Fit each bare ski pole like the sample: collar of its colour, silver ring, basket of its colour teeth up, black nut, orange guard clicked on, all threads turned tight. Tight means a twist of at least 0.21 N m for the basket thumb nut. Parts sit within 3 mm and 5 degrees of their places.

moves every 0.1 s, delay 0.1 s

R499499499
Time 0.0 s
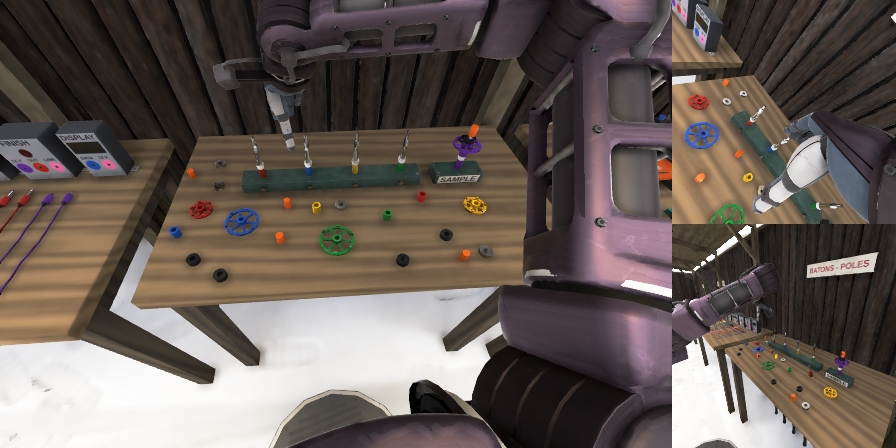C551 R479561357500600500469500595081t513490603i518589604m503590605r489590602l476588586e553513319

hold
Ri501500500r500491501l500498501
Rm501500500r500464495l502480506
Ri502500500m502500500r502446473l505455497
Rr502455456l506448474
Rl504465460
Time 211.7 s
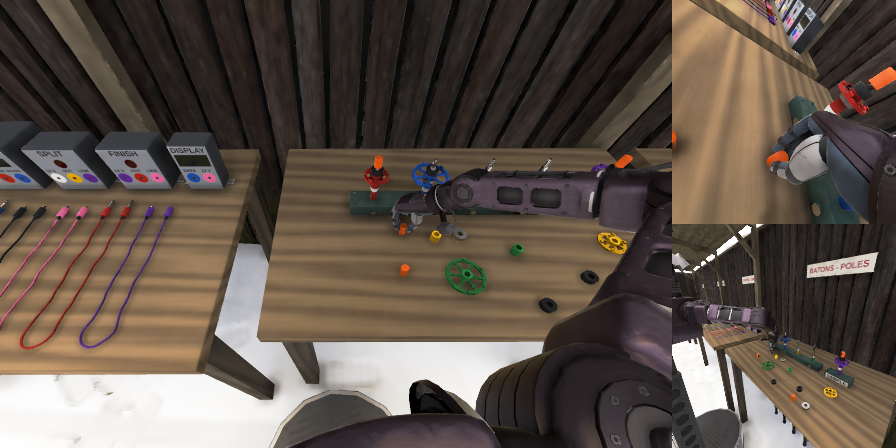C551 R543627354500600500419500558010t512528604i520549606m505551605r492533551l483534546e598550298

R499454499
R499447499500502500500
R499444500500503500500r500501498l500501499
R500443501500505500500
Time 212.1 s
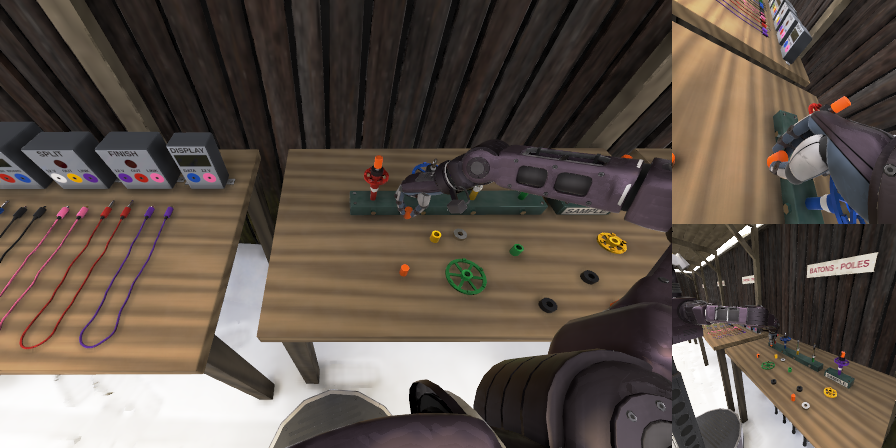C551 R543610354500600500419500559010t512528604i520549606m505551605r492533549l482534544e602547292

R501443503500507500500
R504445507500508500500
R508449512500507500500r499501499l500501499
R514461521500507500500e494488507
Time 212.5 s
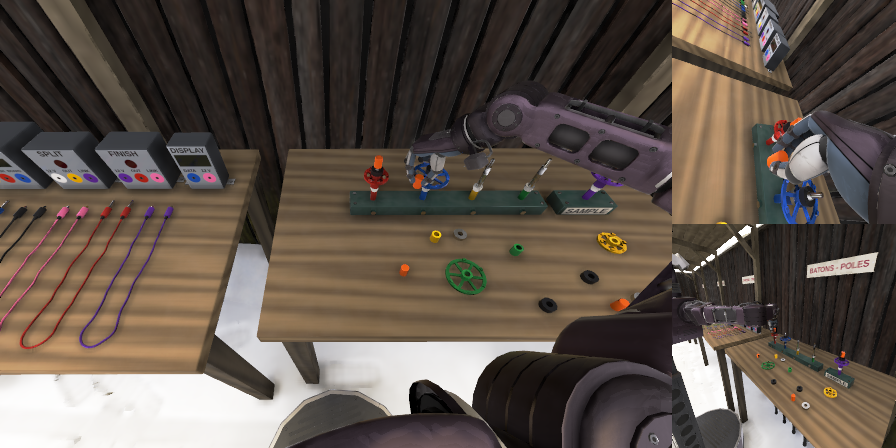C551 R544586356500600500425500566010t512528604i520549606m505551605r492534548l482535544e603544290

R519476529500507500500e493486509
R523494534500507499500e491491513
R524507536500507499500
R519519529500507499500
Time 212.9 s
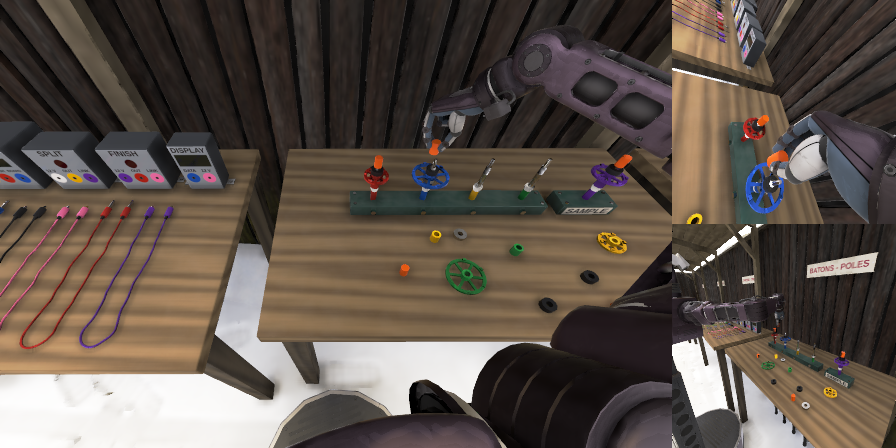C551 R551575367500600500432500573010t512528604i520549606m505551605r491535547l482536543e601539293

R512524519500508500500
R506523509501508500500
R502517503501507500500
R500509499
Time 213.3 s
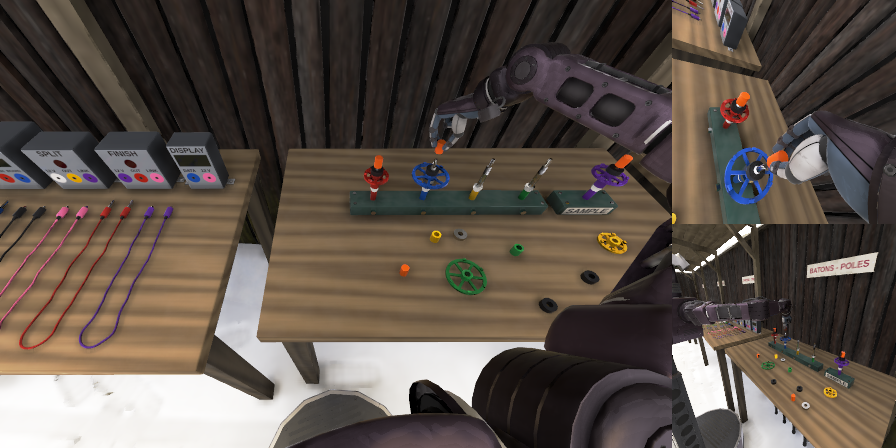C551 R558583375500600499439500579010t512528604i520549606m505551605r491535547l482536543e598540297

hold
hold
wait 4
R499501499
R499503499
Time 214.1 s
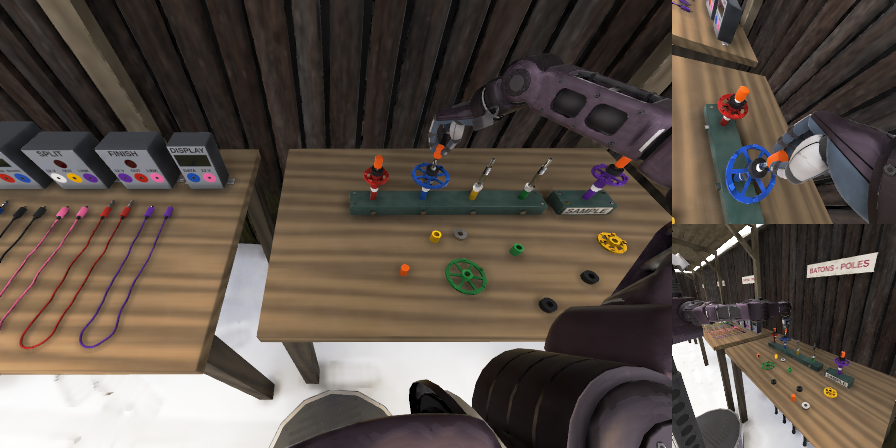C551 R558586376500600500443500582010t512528604i520549606m505551605r491535547l482536543e598541297

R499505499
R499505499
R499505499
R499506499
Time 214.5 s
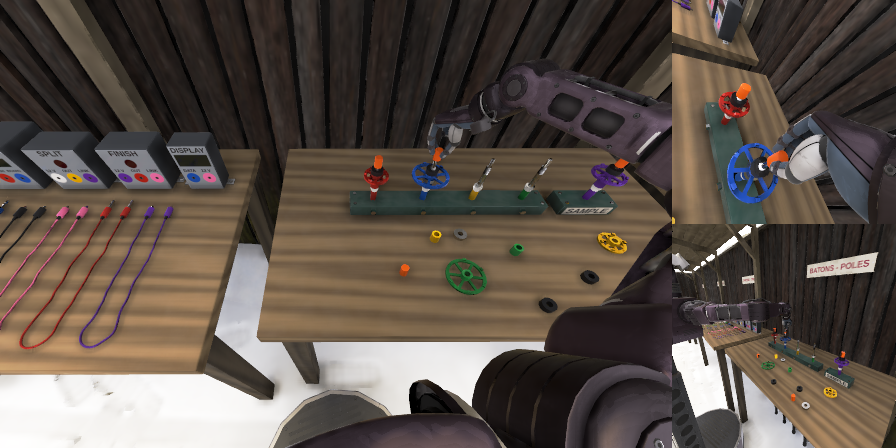C551 R558588376500600500443500582010t512528604i520549606m505551605r491535547l482536543e598541297

R499506499
R499505499
R499505499
R499505499
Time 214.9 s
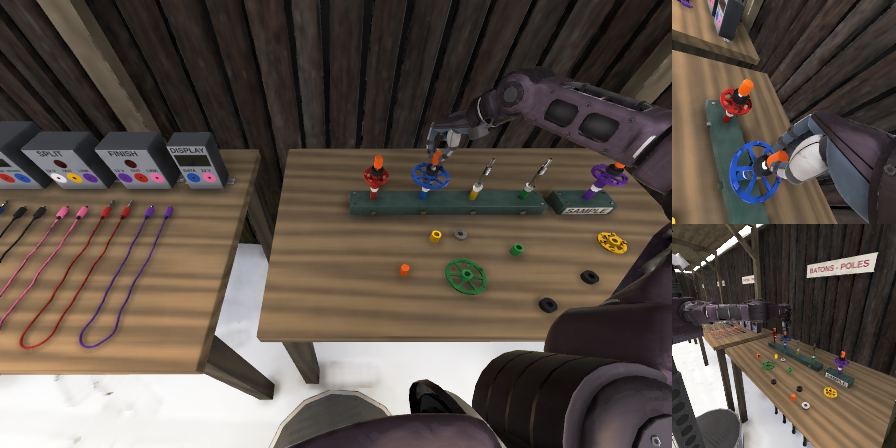C551 R558591376500600500443500582010t512528604i520549606m505551605r491535547l482536543e598542297

R499506499
R499506499
R499505499
R499505499
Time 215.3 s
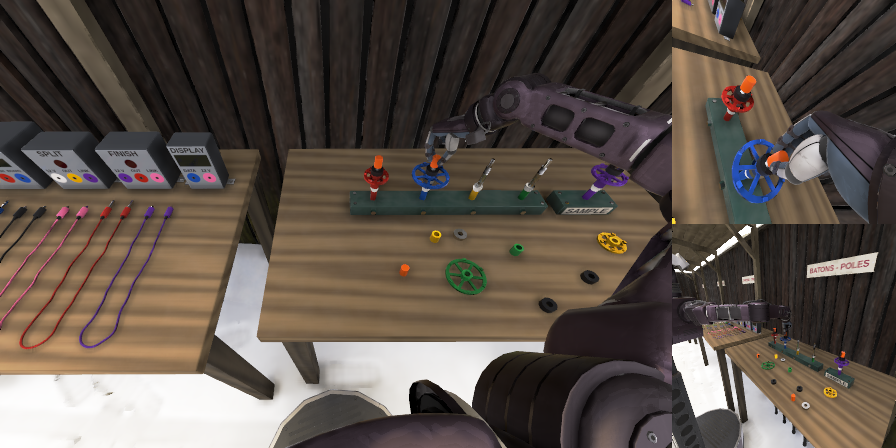C551 R558593376500600500443500582010t512528604i520549605m505551605r491535547l482536543e598543297

R499499500
R500499500
hold
hold
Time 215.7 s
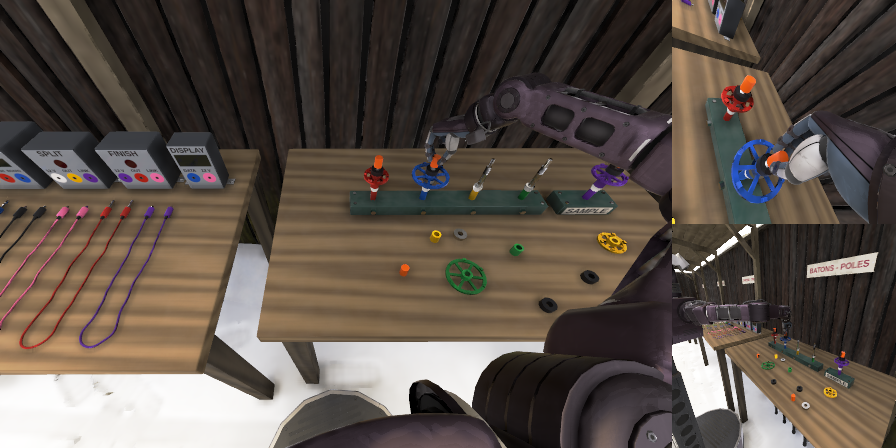C551 R558593376500600500443500582010t512528604i520549605m505551605r491535547l482536543e598543297

R499500499
hold
Rt501509497i499495498m500496498r500501500
R499499499500501500500t500502500i500499500m500499500r500501500
Rt500498500i500502500m500502500r500499500
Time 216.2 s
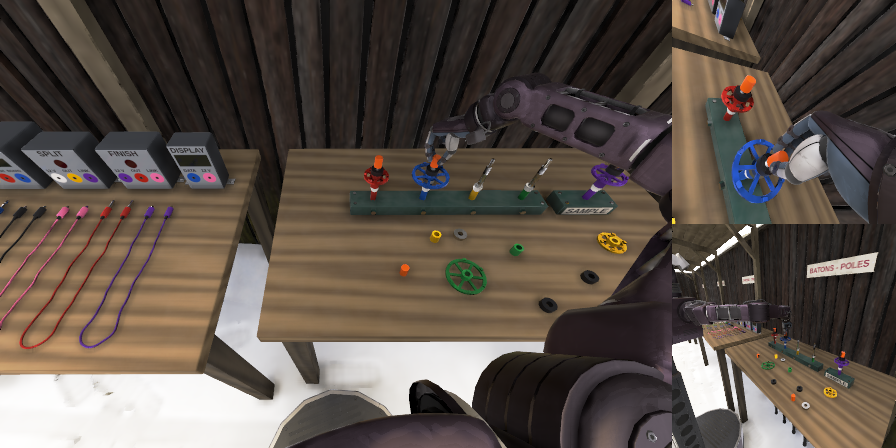C551 R558593376500600500443500582010t512528604i520549605m505551605r491535547l482536543e598543297

R499497499t500497500i500504500m500504500r500499500
R499495499t500494500i500508500m500507500r500499501l500500501
R499494499t501494500i500509500m500507500r500499503l500498502
R499493499i500506500m500504500l501497503
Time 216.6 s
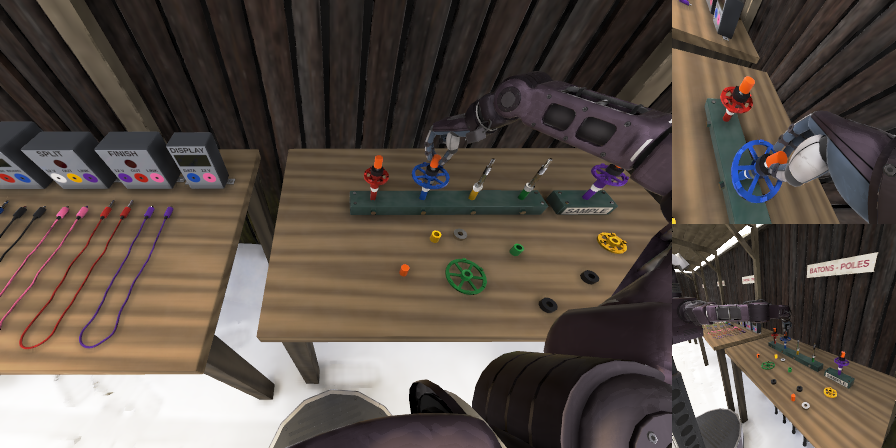C551 R558592376500600500443500582017t512524605i520553605m505555605r491535547l482536543e598542297

R499493499t500498500r500499506l500499503
R499493500m501500500l500500502
R499494501l500500502
R498495502r500500502
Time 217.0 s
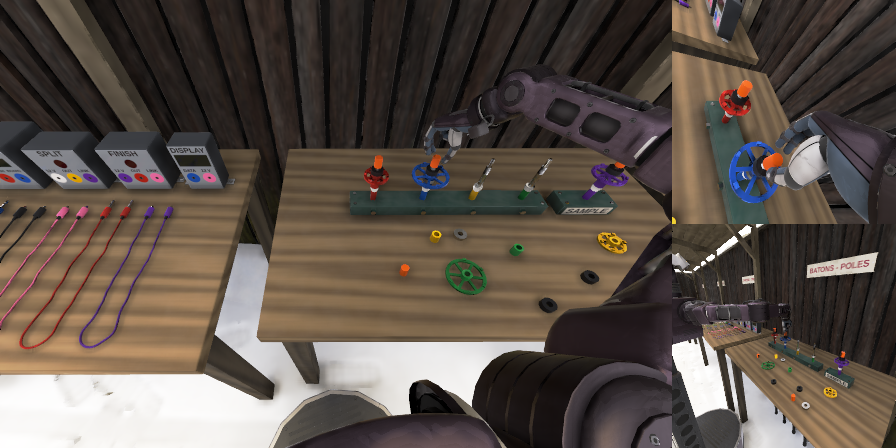C551 R558590376500600500443500582027t512520605i520559605m505559605r492533553l482534546e599542297

R496496503
R496497504r500500501l500500501
R496499504l500500501
R496500504l500500501
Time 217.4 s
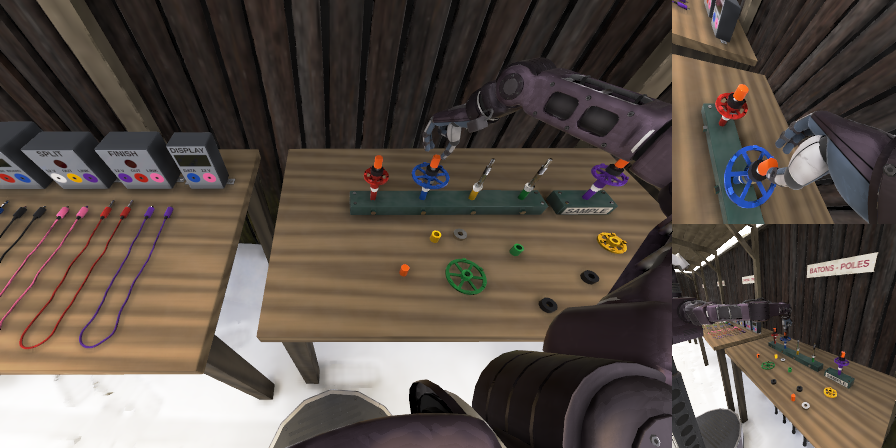C551 R557588377500600500443500582027t512520605i520559605m506559605r492533555l482533548e597541298

R496500504l500500501
R496500504l501500501
R497501504
R497502503
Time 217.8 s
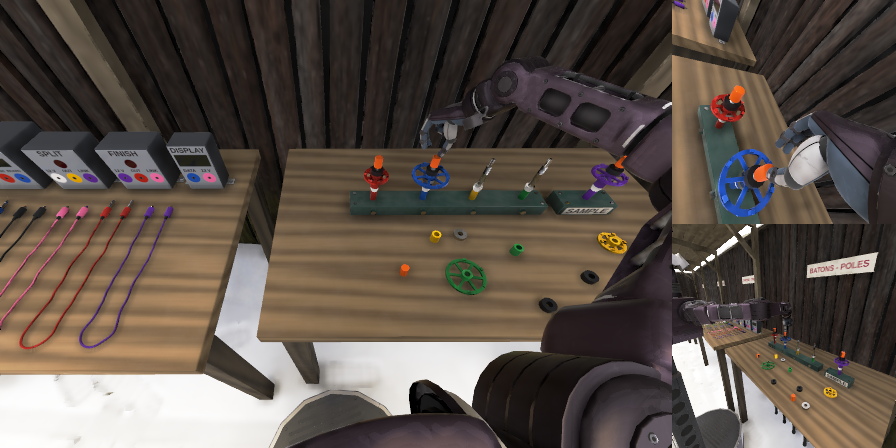C551 R556588379500600500443500582027t512520605i520559605m506559605r492533555l482533549e596541300

R498503501l500500501
R499505500
R499507499
R499509499t501501500
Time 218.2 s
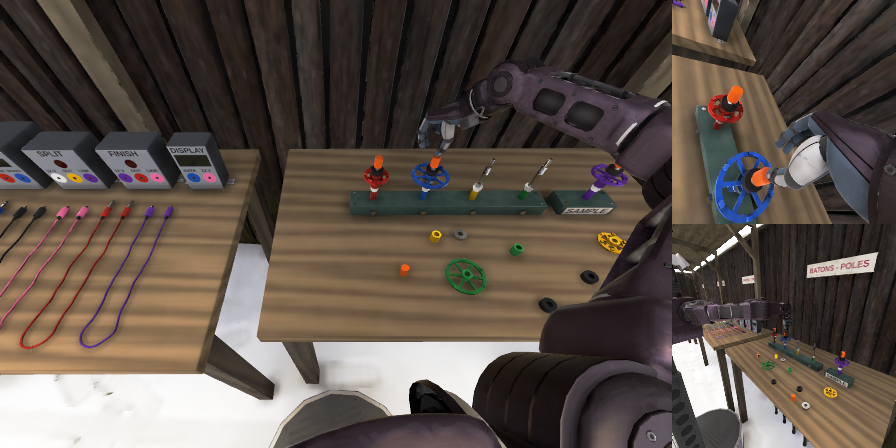C551 R555589381500600500443500582027t512519605i520559605m506559605r492533555l482533550e595541301

R500511500
R500513501
R500515500t502501500
R500518500t502502500
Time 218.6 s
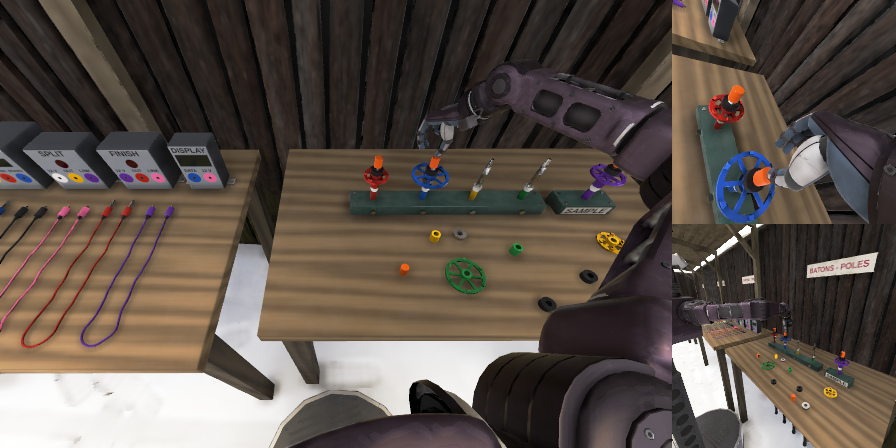C551 R555589381500600500443500582027t511519604i520559605m506559605r492533555l482533550e595541302

R500520501
R500502503t503501501
Rt504501501
Rt504500501
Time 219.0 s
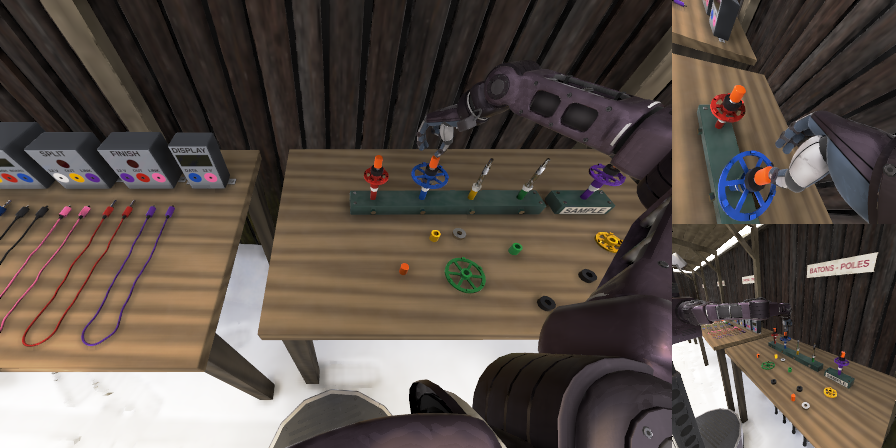C551 R556590381501600499443501582025t511521604i520559605m506559605r492533555l482533550e595541303

Rt501502500
hold
Rt501502500
R499502498t501495500i500506500m500506500
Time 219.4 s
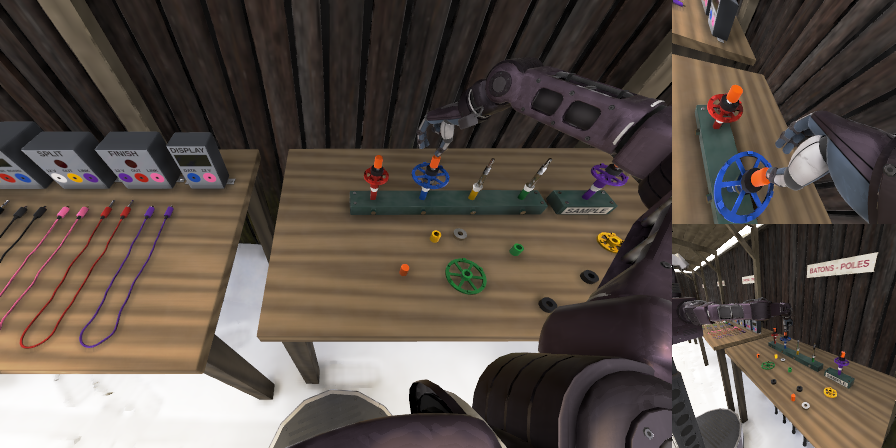C551 R555589381500600500443500582027t513519605i520559605m506559605r492533555l482533550e595541302

Rt501494500
R499499498t501492500
R500492495t502492501
R502485488t501493500i500501500
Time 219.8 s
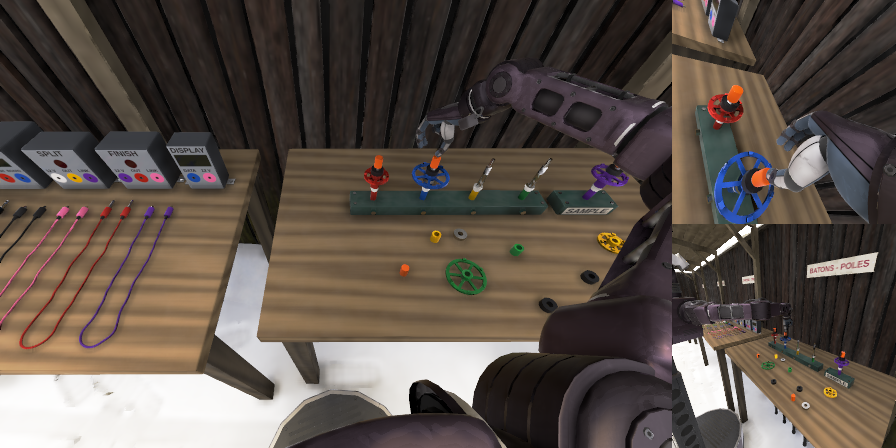C551 R555589380500600500443500582035t513517604i520564605m506564605r492533555l482533550e595541301

R505480476t500499500
R507484464t499501500
R509495456t499502500
R509510455
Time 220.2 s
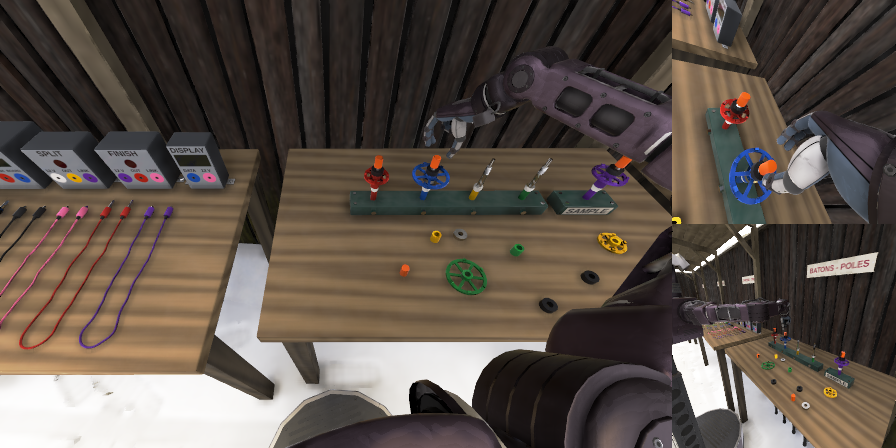C551 R557584374500600500443500583041t514511605i520565605m506565605r492533555l482533550e601542293

R508527459
R506539465
R504547474
R503549481
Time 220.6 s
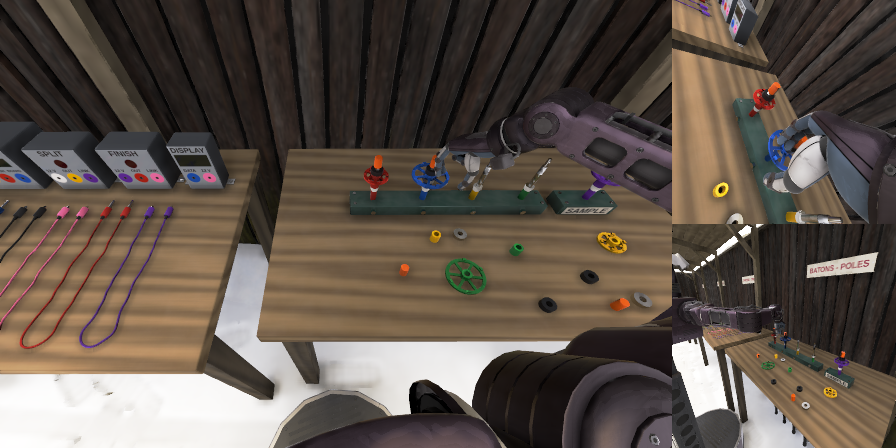C551 R560592355500600501444499583040t513513605i520565605m506565605r492533555l482533550e608548279

R502549487
R501545492
R500538496
R499531498
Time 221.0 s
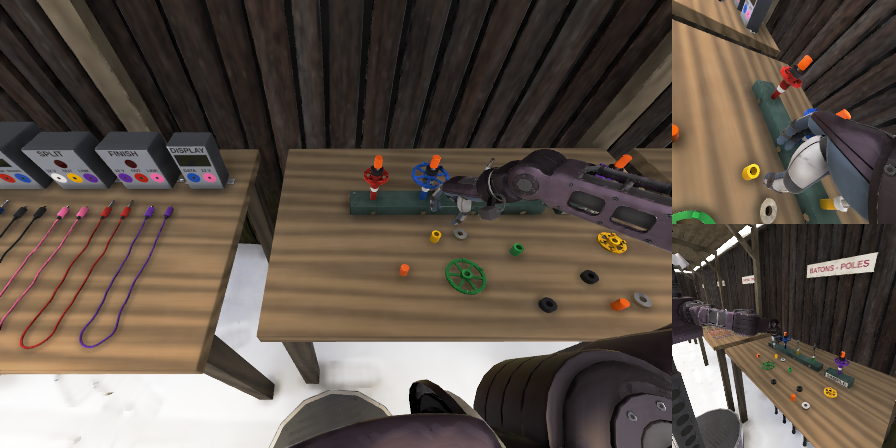C551 R562610350500600500443500582040t513513605i520565605m506565605r492533555l482533550e609550276

R499523499
R499515499
R499507499
hold
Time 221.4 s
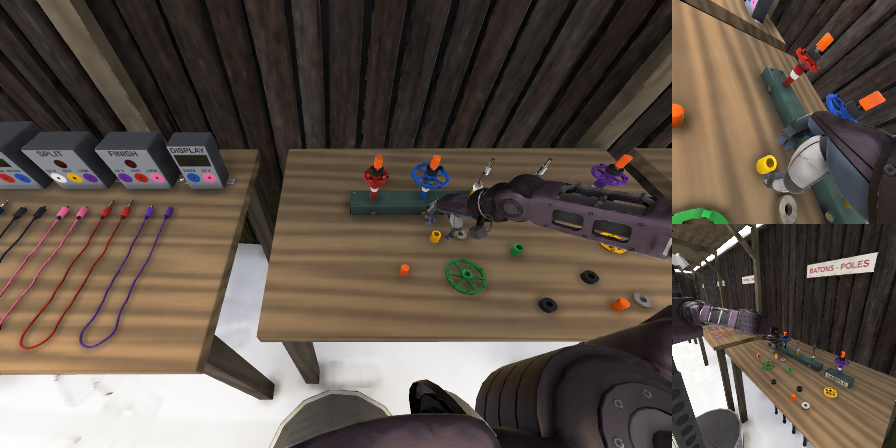C551 R562623349500600500443500582040t513513605i520565605m506565605r492533555l482533550e608550279

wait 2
R499500500
R499502500t500505500i500495500m500496500
R499508500
R499514500t500505500i500495500m500496500
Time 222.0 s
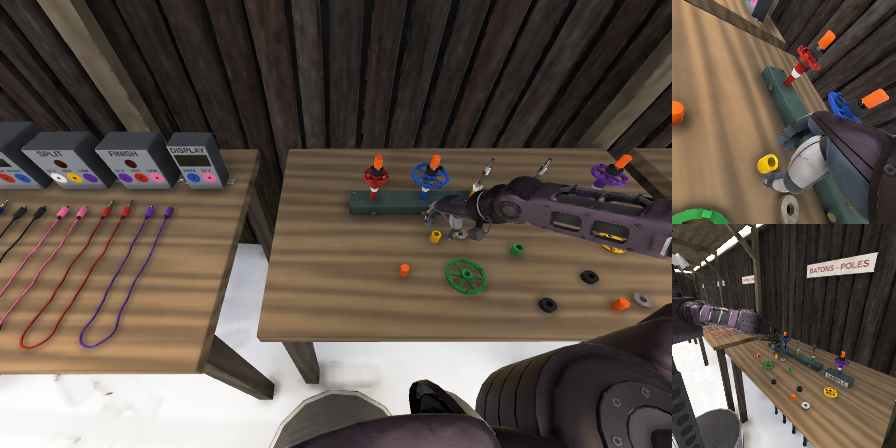C551 R562623349500600500443500582038t513513605i520564605m506564605r492533555l482533550e608550280

R499515500t500505500i500494500m500496500
R499511500i500495500m500496500
R499505500t500504500i500494500m500496500
R499502499t500505500i500494500m500496500
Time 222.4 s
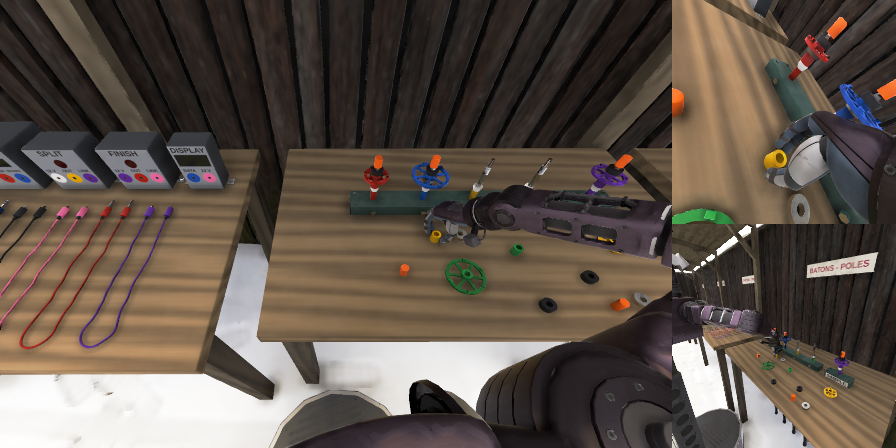C551 R562628349500600500443500582027t513519605i520558606m506560605r492533555l482533550e607550283

Ri500494500m500496500
Rt499505500i500494500m500496501
Rt499500500i500499500m500496501
Rm500497500
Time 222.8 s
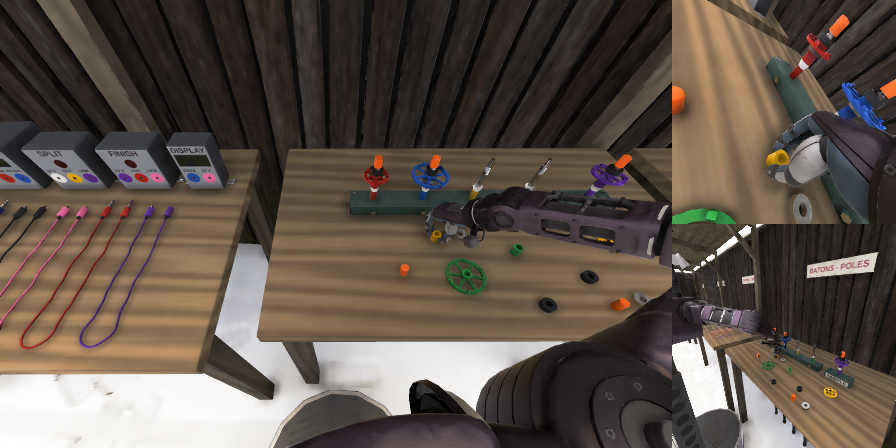C551 R562629349500600500443500582017t513523605i520551606m506555605r492533555l482533550e606551283

Rt501507498i499496498m500498498
Rt502515496i499493498m499496497r500501498l500500498
Rt502514496r500500497l501500498
Rt501511497
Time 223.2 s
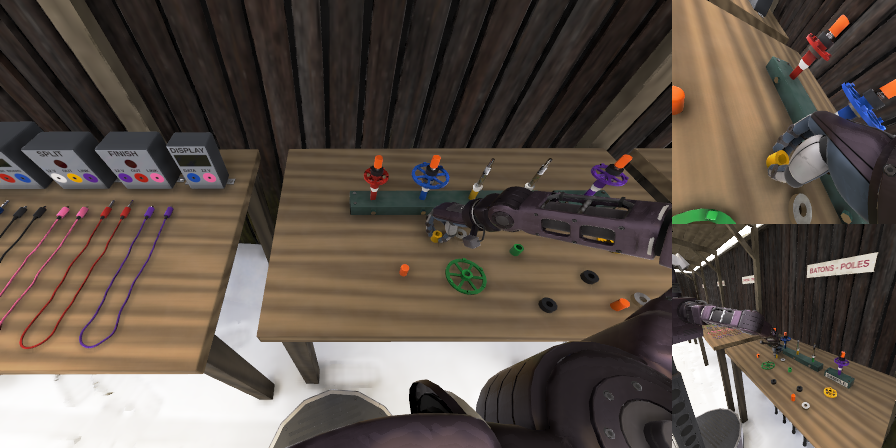C551 R562629349500600500443500582015t513524604i520550605m506553605r492533555l482533550e606551283

Rt501511497i498493498m500494498r500500498l501500498
Rr500500498
Rr500500498l500500498
Rt501512497r500500498l500500498
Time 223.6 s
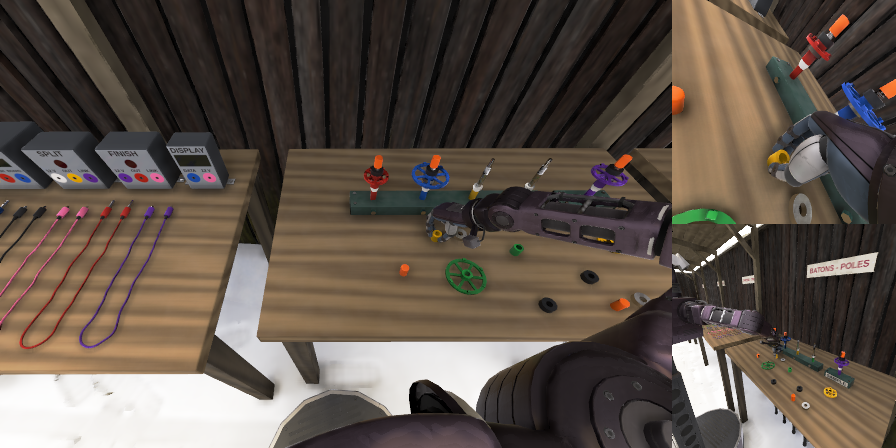C551 R562629349500600500443500582013t513525604i520549606m505553605r492534552l483533547e606551283

Rt501512496r500500498
R498500500t501513496i499493497r500500498l500500498
Rr500501498
Rl500501498
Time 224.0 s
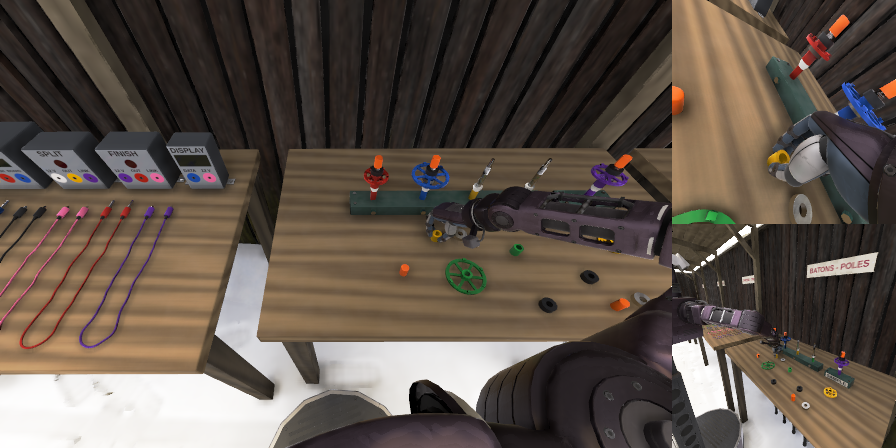C551 R562629349500600500443500582013t513525604i520549605m505553605r492533549l482533545e606551283

hold
R499499500t501514496m500493498r500501499
R499493500i498492497m500493497l500501499
R499483499
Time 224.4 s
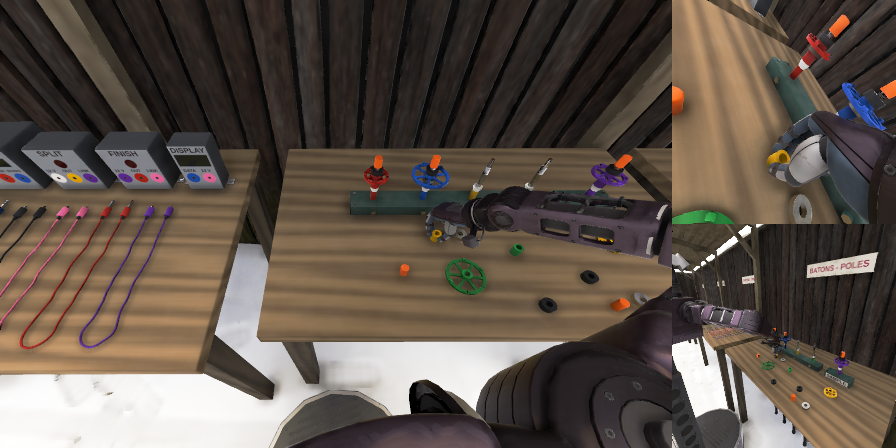C551 R562629349500600500443500582013t513525604i520549605m505553605r492535548l482534543e606551283

R499471499t501515495r499501499
R500462501
R505456505t501516495
R511454511r500501500
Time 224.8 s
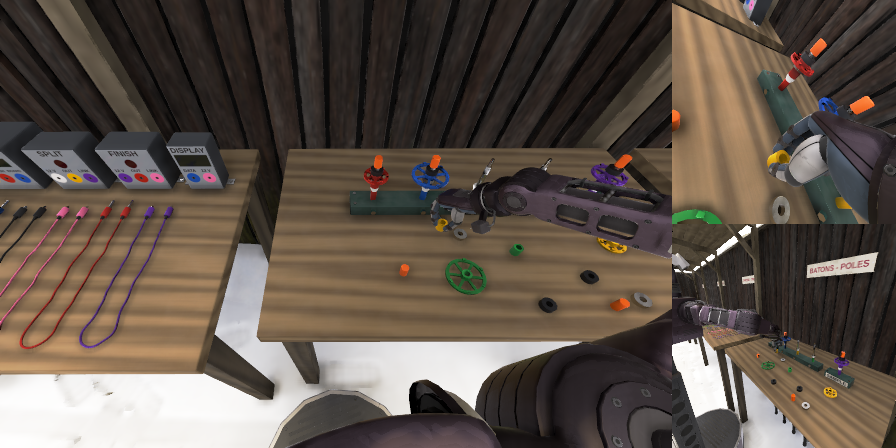C551 R562617350500600500444500583013t513525604i520549605m505553605r491536547l482535543e608550279

R518456518500499499500
R524460524
R527465528
R529467529
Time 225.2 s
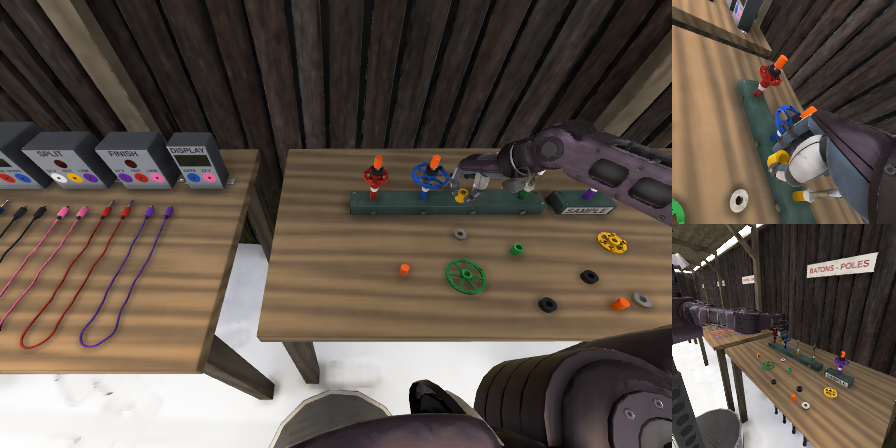C551 R569601356501600500443500582013t513526604i520549605m505553605r491536547l482535543e609548277

R529470528500500500500
R527474526
R524479523
R520485520
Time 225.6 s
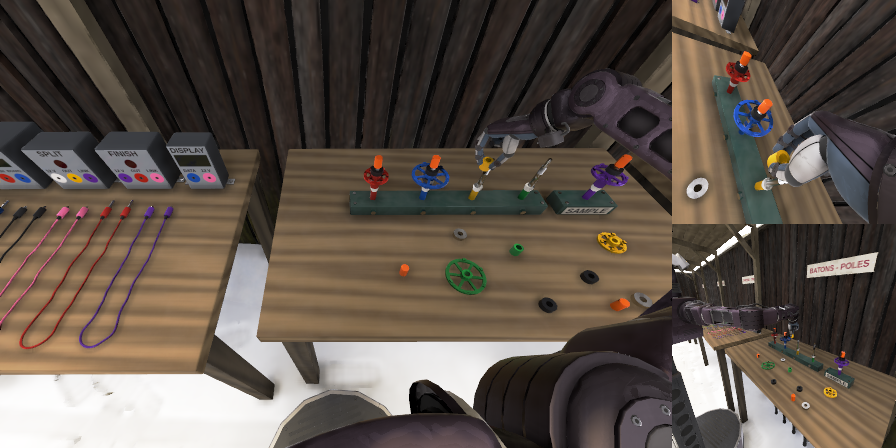C551 R583588369500600500443500582013t513526604i520549605m505553605r491536547l482535543e606546284

R515492515
R510499510
R506502505
hold
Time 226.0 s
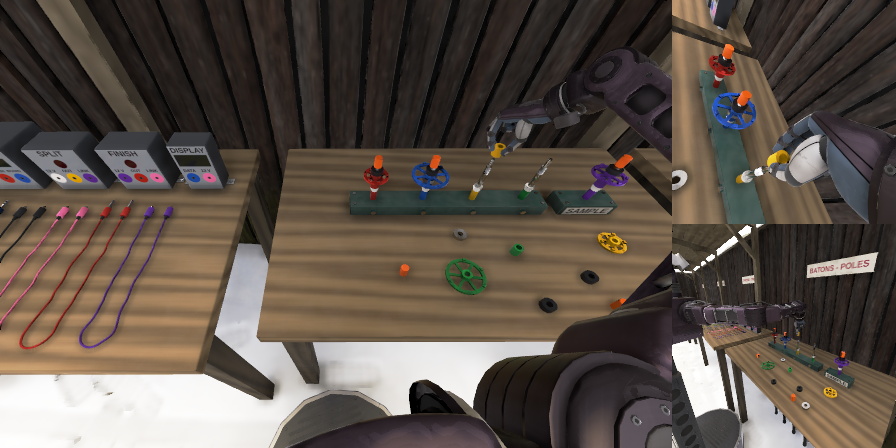C551 R589585374500600500443500582013t513526604i520549605m505553605r491536547l482535543e603545290

hold
hold
R499499500
hold
hold
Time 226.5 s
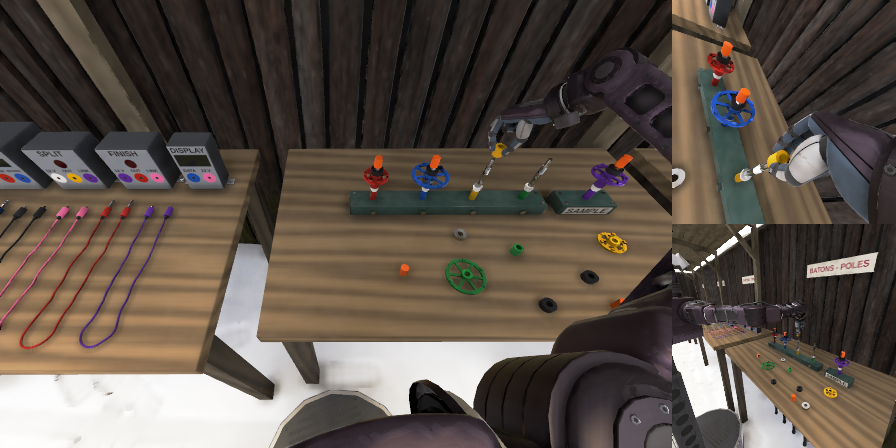C551 R590585375500600500443500582013t513526604i520549605m505553605r491536547l482535543e602545291

hold
R499501499
R499503499
R499505500
R499505500
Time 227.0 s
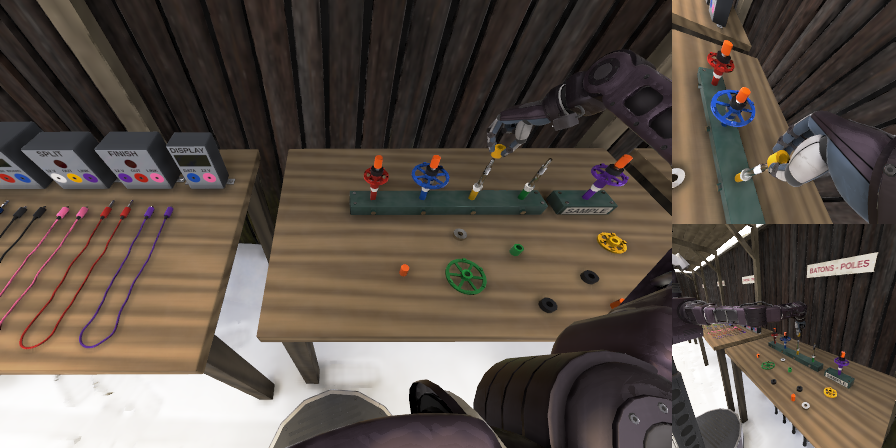C551 R590586375500600500443500582013t513526604i520549605m505553605r491536547l482535543e602545291

R499505500
R499505500
R499506499
R498506499
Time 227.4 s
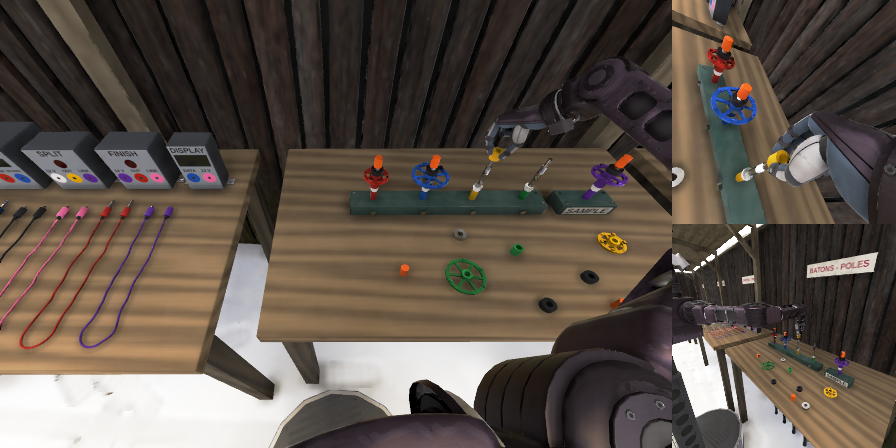C551 R590589375500600500443500582013t513526604i520549605m505553605r491536547l482535543e602545291

R499506499
R499505499
R499505499
R499505499
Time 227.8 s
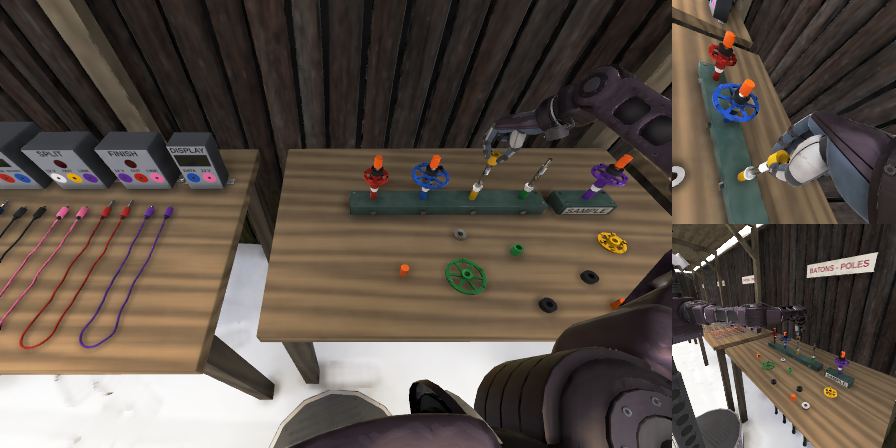C551 R590591375500600500443500582013t513526604i520549605m505553605r491536547l482535543e602546291

R499505499
R499505499
R499505499
R499505499
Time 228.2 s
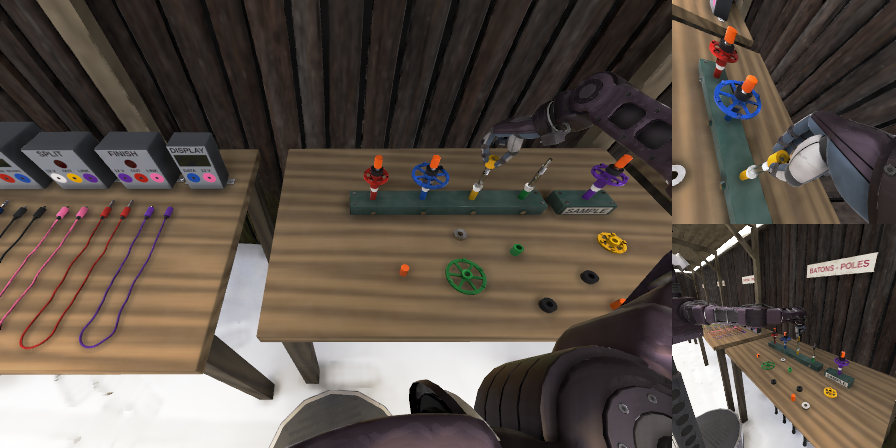C551 R590594375500600500443500582013t513526604i520549605m505553605r491536547l482535543e602546291

R499505500
R499506500
R499506499
R499505499
